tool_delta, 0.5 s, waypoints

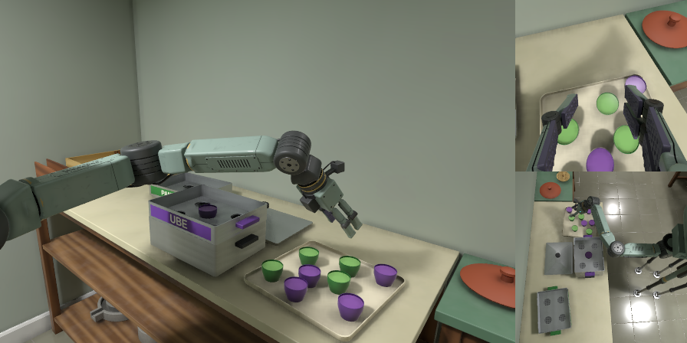R 212 337 774, 55 76 34, 52 0 -85, 64. Base. Camera 485, 1 27 96, 100 -2 0

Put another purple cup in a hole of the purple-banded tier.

R520582575497501503500 B500500500
